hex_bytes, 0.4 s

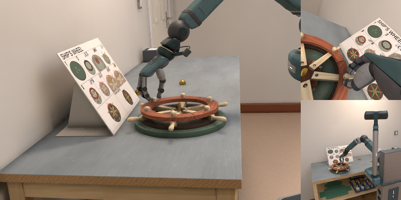R -14 338 1354, 1 100 0, -95 1 -30, 23, tips 15 28 124, 24 66 126, 6 66 126. Base. Camera 417, -2 25 97, 100 7 0

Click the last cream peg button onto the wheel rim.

8118AE78B800800800C35800800800800800800800800800800800800
